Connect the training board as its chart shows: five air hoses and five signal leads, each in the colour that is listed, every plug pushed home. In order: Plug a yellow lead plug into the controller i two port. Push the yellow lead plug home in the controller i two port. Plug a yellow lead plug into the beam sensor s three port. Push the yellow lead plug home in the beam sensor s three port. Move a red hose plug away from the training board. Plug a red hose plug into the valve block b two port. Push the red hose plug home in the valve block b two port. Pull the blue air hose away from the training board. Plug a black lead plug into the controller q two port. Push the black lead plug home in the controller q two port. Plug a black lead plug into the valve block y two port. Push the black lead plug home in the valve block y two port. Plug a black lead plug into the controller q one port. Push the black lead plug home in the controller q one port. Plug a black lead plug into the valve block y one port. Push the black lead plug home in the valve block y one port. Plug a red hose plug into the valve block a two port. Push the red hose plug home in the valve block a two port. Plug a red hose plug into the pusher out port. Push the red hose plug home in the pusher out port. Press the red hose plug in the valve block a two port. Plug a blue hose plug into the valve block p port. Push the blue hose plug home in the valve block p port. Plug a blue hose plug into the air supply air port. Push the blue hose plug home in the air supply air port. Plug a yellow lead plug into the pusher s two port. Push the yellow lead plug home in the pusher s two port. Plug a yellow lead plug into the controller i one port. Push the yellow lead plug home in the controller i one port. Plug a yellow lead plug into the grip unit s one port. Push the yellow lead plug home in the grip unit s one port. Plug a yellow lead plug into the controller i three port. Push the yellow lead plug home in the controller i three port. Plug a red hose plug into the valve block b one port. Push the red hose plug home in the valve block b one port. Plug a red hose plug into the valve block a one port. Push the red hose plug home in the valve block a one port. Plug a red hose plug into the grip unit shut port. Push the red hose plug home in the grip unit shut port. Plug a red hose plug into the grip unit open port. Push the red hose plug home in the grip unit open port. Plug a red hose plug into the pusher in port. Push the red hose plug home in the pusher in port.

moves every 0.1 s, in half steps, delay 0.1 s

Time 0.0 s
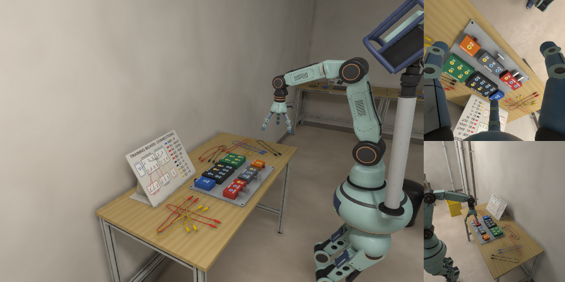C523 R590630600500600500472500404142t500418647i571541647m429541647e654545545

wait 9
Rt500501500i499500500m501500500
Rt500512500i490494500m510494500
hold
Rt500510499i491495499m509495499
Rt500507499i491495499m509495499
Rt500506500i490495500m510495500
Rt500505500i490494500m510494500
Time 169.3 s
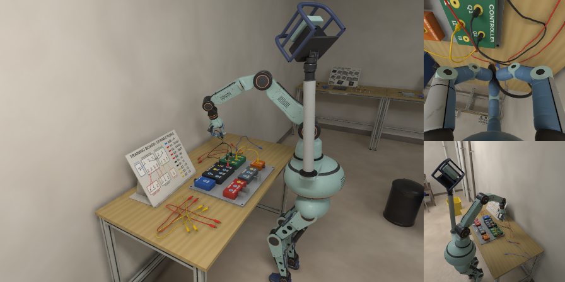C523 R509664648530592523455493589008t500488631i511505631m490506631e568570618

R448504390515546522500
R467510385515548524500
R483522385515548524500
R495540390515552526500
R503558404515552526500t500505497i493495495m506495496
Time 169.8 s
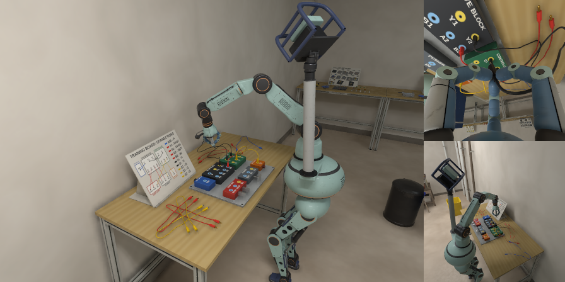C523 R501668620522594525496475597008t500488631i511505631m490506631e565571607

R507558430509542521500
R507546461504530515500
R504552482502524512500
R504570488504524513500i494496495
R503560492503518508500t500504497i495497496m505496496
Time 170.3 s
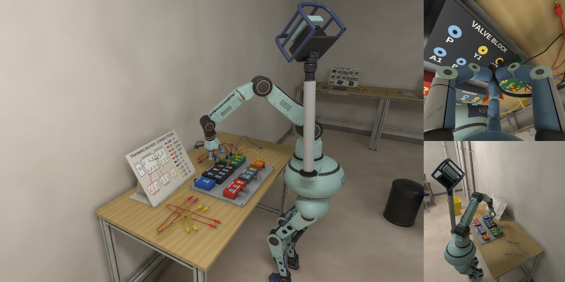C523 R502686606515595527535470589008t500488632i511505631m490505632e562574599

R501524496
Rm504496496
hold
R500500500
hold
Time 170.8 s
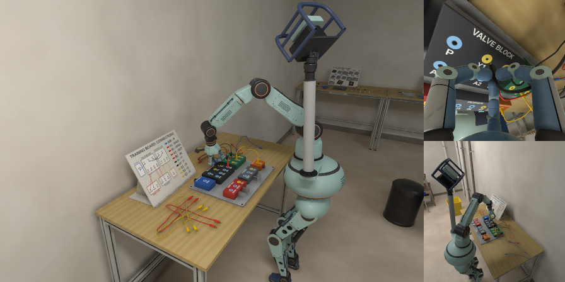C523 R502689606514595526538470588008t500488632i511505631m489505631e561575599

hold
hold
hold
hold
hold
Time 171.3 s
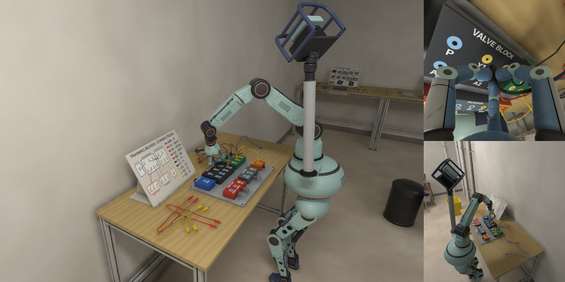C523 R502689606514595526538470588008t500488632i511505631m489505631e561575599

hold
hold
hold
hold
hold
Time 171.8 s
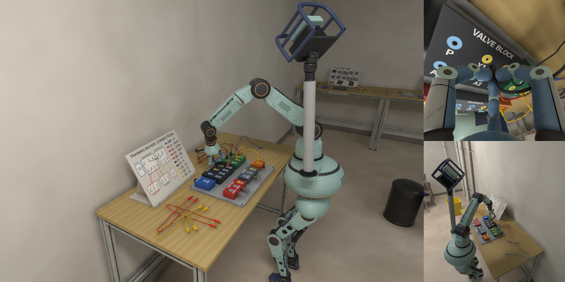C523 R502689606514595526538470588008t500488632i510505631m489505631e561575599

Rt500505496i496496496
hold
hold
Ri495496496
Rt500506496i495496495m505495496
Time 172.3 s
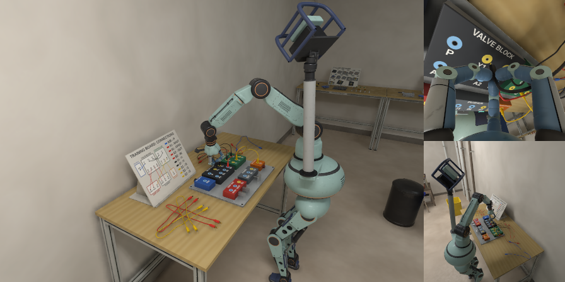C523 R502689606514595526538470588008t500488631i511505631m489505631e561575599

hold
R500494500500498500500
R502470502501492496500
R509444505497482492500
R528428516492464481500
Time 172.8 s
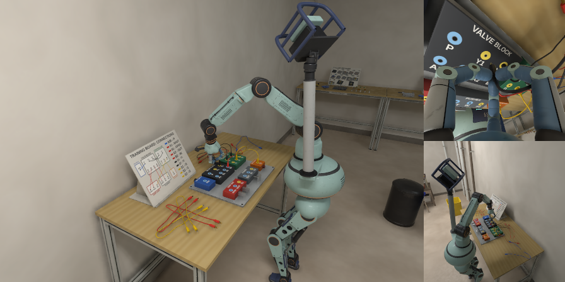C523 R503683606515595527531470590008t500488632i511505631m489505631e564572599

R552428531488448472500t500507496i491497494m509496494
R576448549486444470500
R593470559486446470500
R603486562486452472500
R603498562485456474500t500506497i492496495m508496495
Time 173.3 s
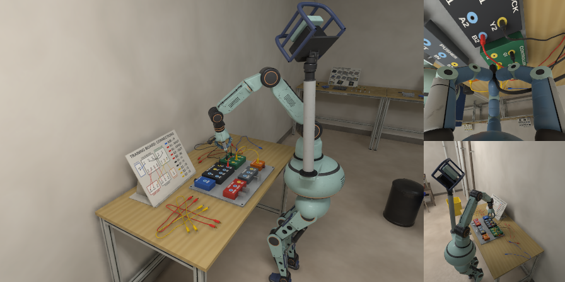C523 R525671619527593525478481596007t500488632i511505631m489506632e577559606

R603502562485460476500
R605500562485462478500t500505497
R606500565487464480500i493497496m507496496
R606500565487466480500t500504498i494497497m506497497
R606500565485466480500t500503498i495498497
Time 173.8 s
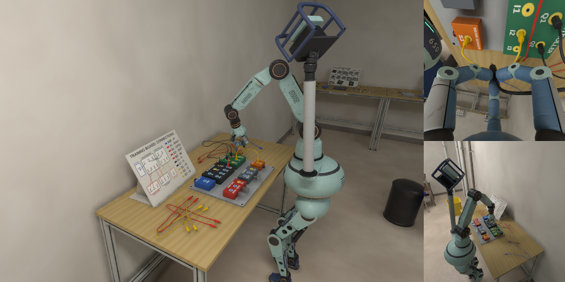C523 R553671636536591523444501583007t500489632i511505632m490506632e590551613

R606500565485466480500m505497497
R605502562485466480500t500502499i496499498m504498498
R603504562485466480500t500501499i497499498m503499498
R603508562482468481500i498499499m502499499
R604514564480466481500
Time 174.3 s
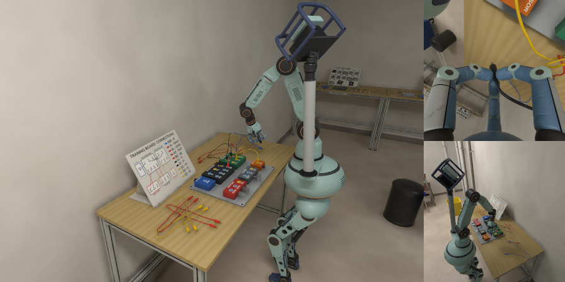C523 R581672653544587521423524559007t500489632i510506633m490506633e601547618

R605520562481464479500i499500499
R603528562479464479500t500500501
R597538559477462479500m501499499
R593550557475460478500
R586564552471458476500t500500499
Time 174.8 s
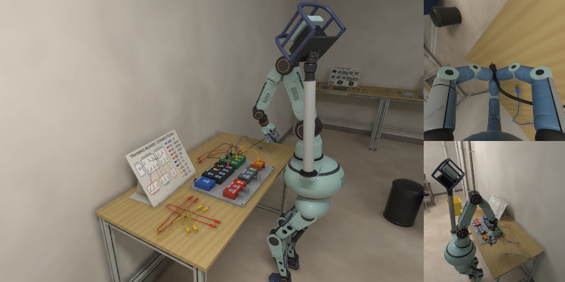C523 R609680670553583519416549522007t500489633i510506632m490505632e602550630

R573572544471458476500
R550564531476466483500
R526552518483476488500t500501500m501500500
R515560510485478488500i498499499m502499499
R509570505483480490500t500502500i497498499m503499499
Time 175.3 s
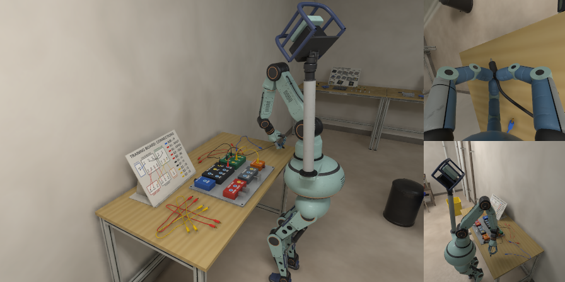C523 R621697677561577518424563487006t500489632i510506632m490505632e593564649

R504554503489488494500i498499499m502499499
R502528502
R502514500
R500508500i499500500m501500500
hold
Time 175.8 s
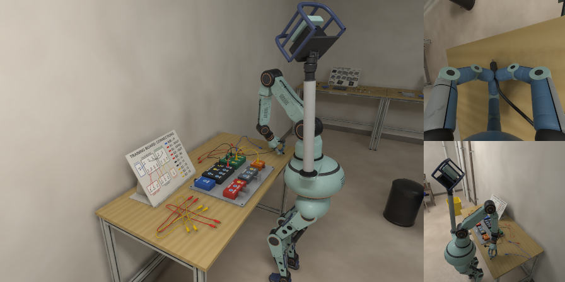C523 R622706678562577517426564479004t500491632i509505632m491504632e589571655

Rt500499501
Rt500498501i501501500m499501500
Rm499502500
R500502500t500492500i506504500m494505500
R500502502t500492500i507504500m493505500
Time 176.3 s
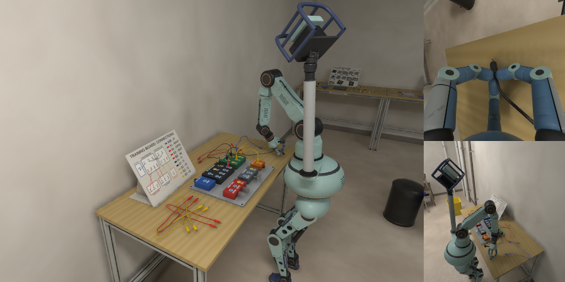C523 R622706678562577517426564480010t500487633i511507632m489507633e589572655

R497502504i505503500m494503500
Rm497501500
R500498500t500499500
R500486500
R500480500
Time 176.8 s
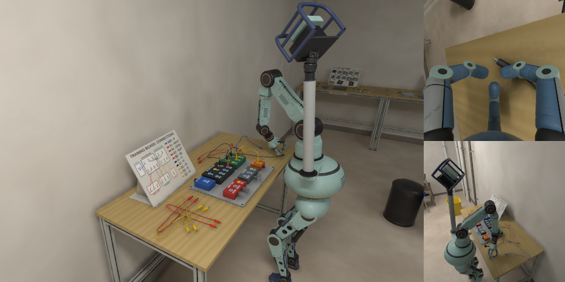C523 R622705678562577517426564480022t500481632i516509632m483509633e589571655

R500486500
hold
hold
R498500500
R490500499500500502500
R478498495499500506500
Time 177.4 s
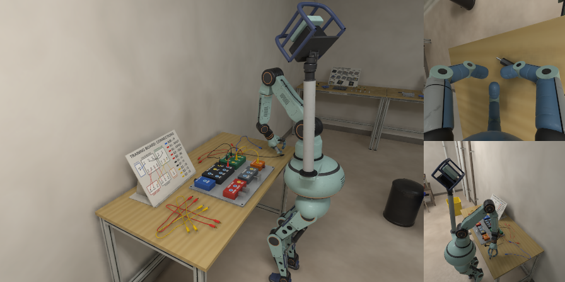C523 R621703678561577517426564480022t500481632i516509632m483509633e590569653

R463496493497500510500
R456496494496500512500
R470498496497500508500
hold
hold
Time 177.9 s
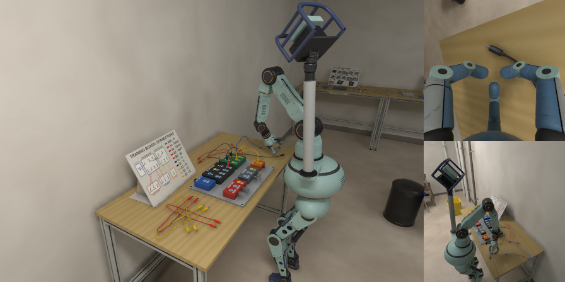C523 R613703677556581516422558478022t500481632i516509632m483509633e589567650

R500500500
R502502498
R515506494500496498500
R530510490503492494500
R538518487503490492500
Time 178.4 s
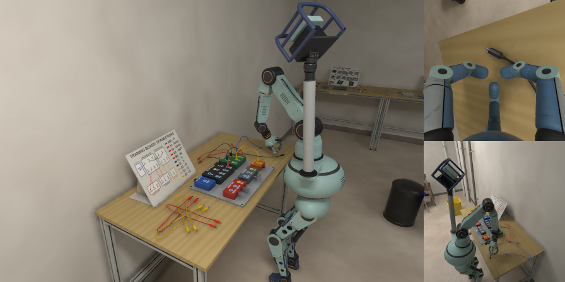C523 R616704676557580518423560476022t500481632i516509632m483509633e589568651

R538522487503488490500
R525518491503490492500
R512514498
R510518499500498498500
R510520499500498500500
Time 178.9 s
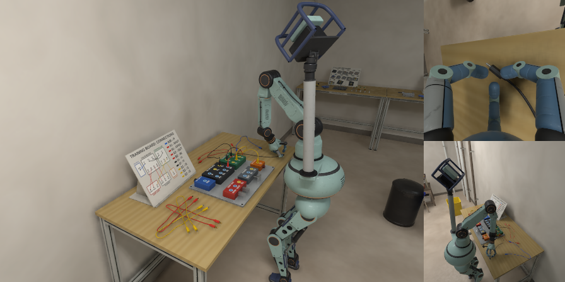C523 R623709674560577523428564472022t500481632i516509632m483509633e586574655

R506514499
hold
hold
Ri502502502m501503501
Rt500505500i497500502m505500501
Ri497499501
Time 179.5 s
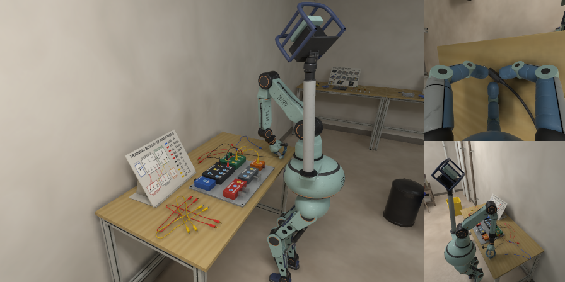C523 R623710674559577523428563472020t500482633i515508632m483507632e586575656

Rt500505500i496499500m505499500
R502504502t500500499i499501500m502501500
Rt500501499i496499498m504500498
Rt500503497i494498496m506498496
Rt500504498i493497496m507498496
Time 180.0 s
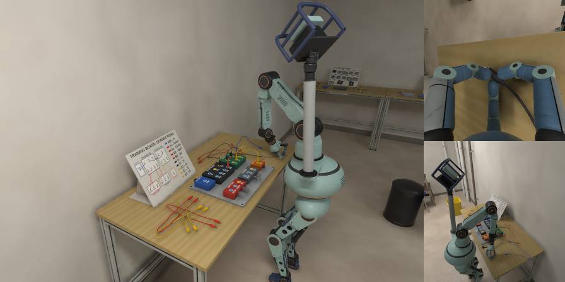C523 R623711674559577523428563472011t500487631i512505631m487505632e586575656

Rm507498496
hold
Ri493498496
hold
R502504500i493499496
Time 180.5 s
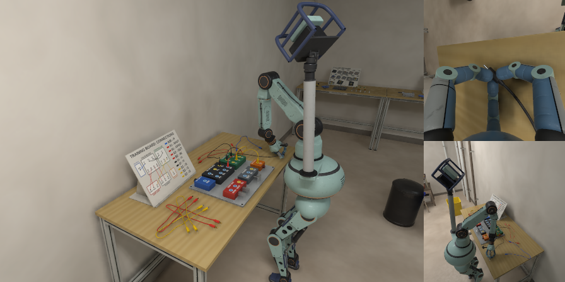C523 R623711674559577523428564472009t500489630i512505631m487505632e585575656

hold
R500506502m507499496
hold
R502504502
R502502502
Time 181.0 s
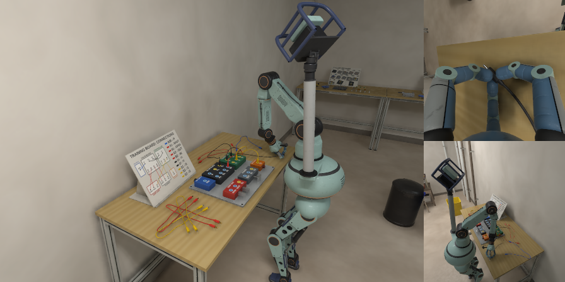C523 R623711674559577523428564472010t500488630i512504631m487504632e585575656

R502496500
R502486500
R500470502t500501500m508499495
R500458500i493499496
R500452500
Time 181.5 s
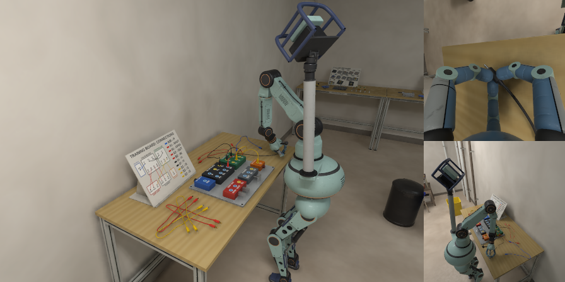C523 R624705674559577524428564472009t500489630i512505631m487505632e588570652

R500450500
R500460500
R500472500m508500495
R500486500
Ri492499495
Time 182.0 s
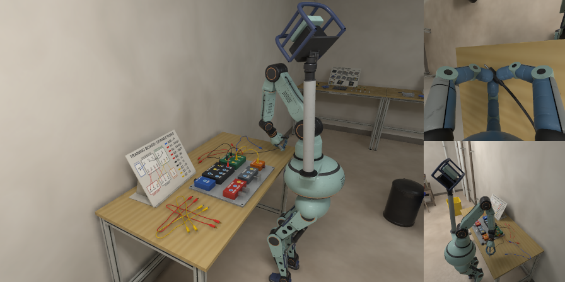C523 R624696674559577524428564472009t500489630i512505631m487505632e593562646

hold
hold
Rt500500501i492498495
R498494500502504500500t500501500i490497494m510498494
R496470499506512503500t500504498i486495490m514496490
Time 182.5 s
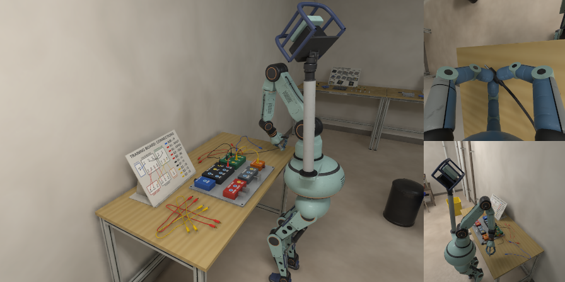C523 R623695674560577523428564473009t500489630i512506631m488505631e594561646

R486448498511522508500
R461436493521536511500m514496491
R433434485527546512500
R406440477531550510500t500502499
R387452471533550508500i487495491m513497491
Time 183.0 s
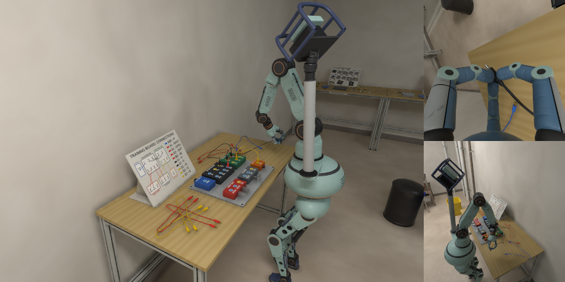C523 R613681671559578519420559506008t500491629i512506632m488505632e600553634

R380466464533544507500t500501500
R378476459533540507500i487496491
R379484457536534505500t500500501m513498491
R377490455536532505500
R379498451535528507500
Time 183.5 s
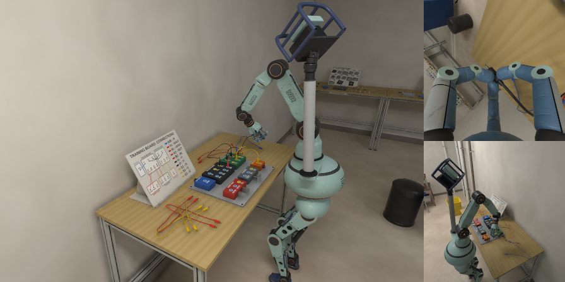C523 R577672660562575523429542556008t500491629i512505632m488505632e587556625

R378502447537528509500
R382504444539526513500
R383502440540524516500i488497491
R388502434540524517500t500500501
R388504430540524519500
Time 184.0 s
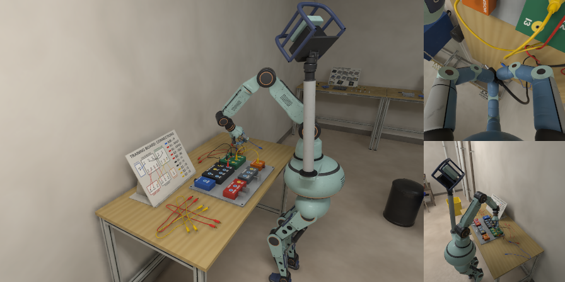C523 R549672646560572533441513579008t500491629i512505632m488505632e573564617

R393504427541524524500i487497490m513499491
R394504421543524528500
R400504418542524534500
R405506413545526540500
R419514414544526546500t500499501
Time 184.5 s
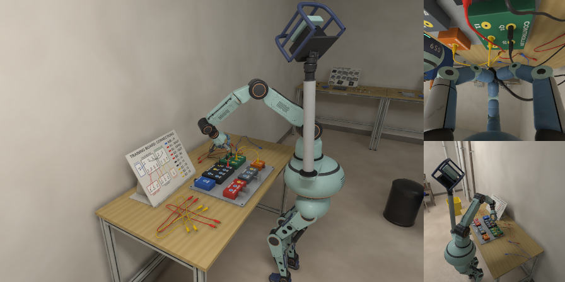C523 R518673623550571550467462587008t500490630i512505632m488505632e558580600

R428526420541526552500
R443540432537526555500
R459544446531524553500t500500501i486496489m514498490
R476536467521516539500t500501501i485496489
R488534482512510530500i485497489
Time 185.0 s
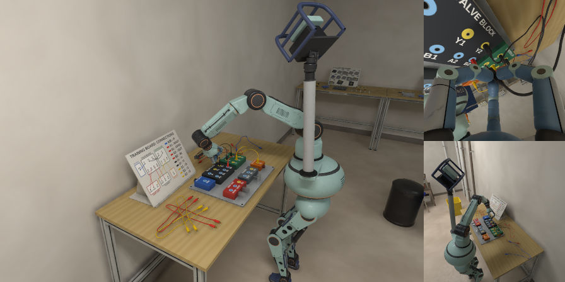C523 R504681607532571562507433573009t500489630i512505631m488505632e554587589

R495548491512510532500
R497556492512510532500i486497490
R497536494508506519500m513498491
hold
Rt500500501i487498490
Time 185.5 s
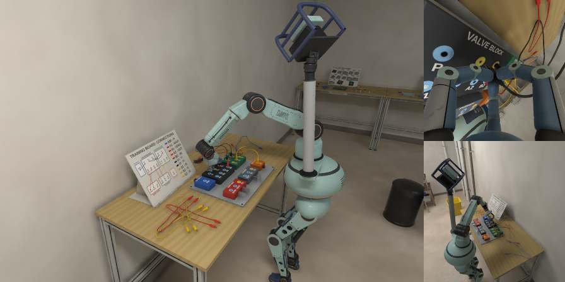C523 R502691605521571567528430566009t500490631i512505632m488505632e553591584

hold
hold
Ri487498491
hold
hold
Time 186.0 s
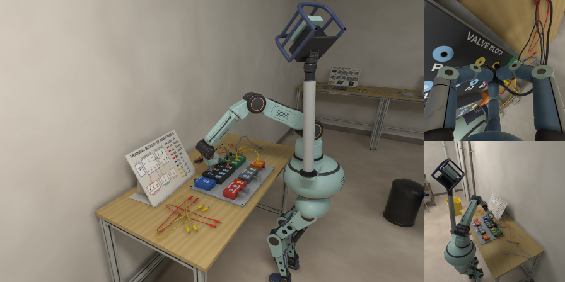C523 R502691605521571567528430566009t500489631i513505631m488506632e553591584

R502504498496500503500i486498491
R503506496491500505500
R502506498489500507500m512498491
R502506500489500505500
R502508500492500503500i487499491
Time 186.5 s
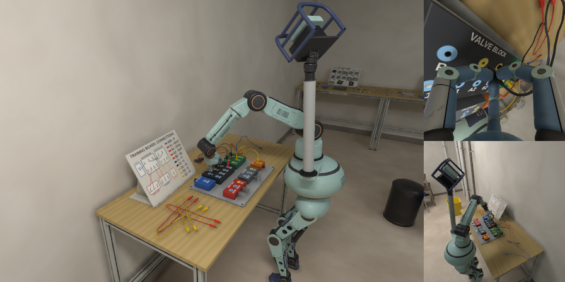C523 R503692605518577562531436571009t500489631i512505631m488506632e554588586

R500508500
R500508500500500500500i486498491m513497491
R500506500
Ri486499491
R500504500
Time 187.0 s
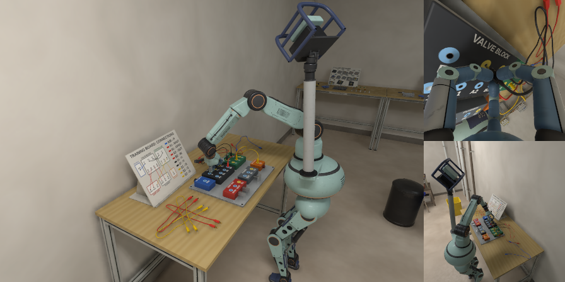C523 R503694605518578561531437571009t500489631i512505631m487507632e554588586

hold
hold
R500498500
R500494500
R500490500t500500499m512496491
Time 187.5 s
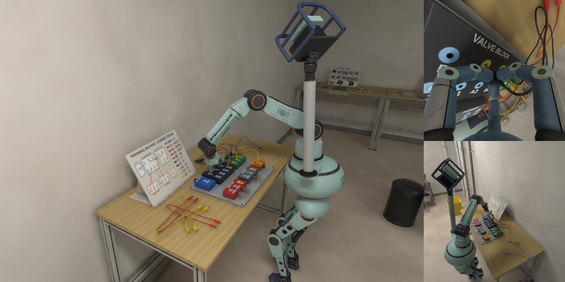C523 R503693605518578561531437571010t500489632i512506631m487507632e554588586

R502490500
hold
R500498500t500502500i485498490m515495490
Rt500503499i484497489m516495489
Rm516495488
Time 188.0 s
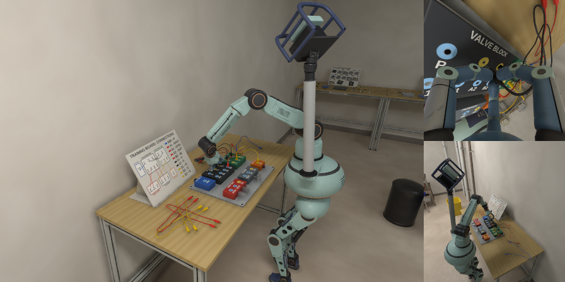C523 R503692605517578561531437571010t500489631i512506631m487506632e555587587

Rt500503498i484498489m515495489
R500502500502500500500i485498490
R498506500506500499500t500502499m514496490
R498508500508500499500
R498508500506500499500m515495489
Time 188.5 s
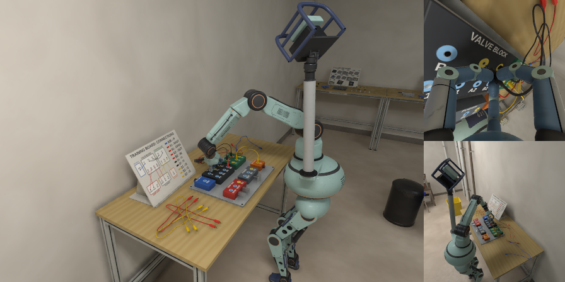C523 R503693605518576563531435570009t500490631i512506631m487506632e554588586

R500508500
R500508500
R500506500m514496490
hold
Ri485497489m515495489
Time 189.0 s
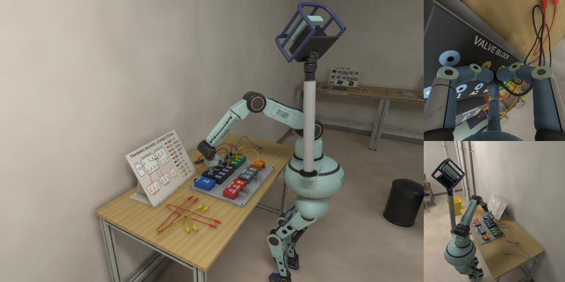C523 R502694605518575564531434568009t500490630i511506631m487506632e553590585

R500500502
Ri484497489
R500500502496500501500t500506497i480494484m520492483
R500500500485500504500t500508496i478493482m523491480
R500502500483500506500t500508495i478493481m523490479
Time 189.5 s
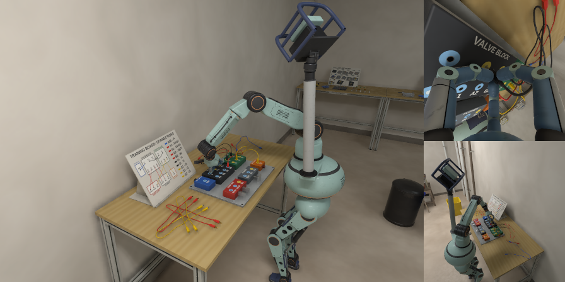C523 R502694605517578560531438571009t500490630i512506631m487506632e554588586

R500508500490500503500
R500512500t500506497m522491481
R500512498t500505498
R500510500t500504499
hold
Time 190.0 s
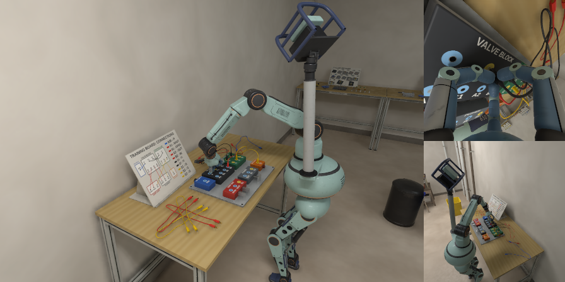C523 R502696605516581557532441574008t500492628i511507631m487507632e554587588

hold
Rt500503500i482492486m518492485
Rt500501500i492497495m508497495
R500504500t500499500i501500500m499500500
Rt500497500i503501500m497501500
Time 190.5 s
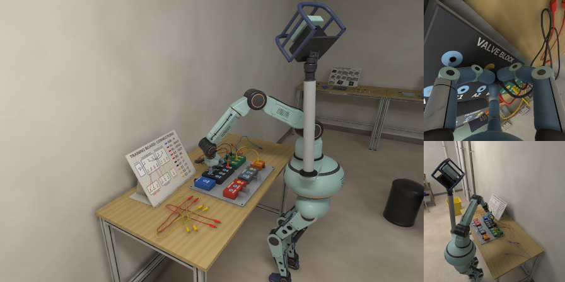C523 R502696605516581557532441574008t500492628i512507631m487507632e554587588

Rt500495501i504502500m496502500
Rt500496500
Rt500497500m499501500
Ri500501500
Rt500498501
Rt500497501
R498500500
R500500500496500501500t500497502
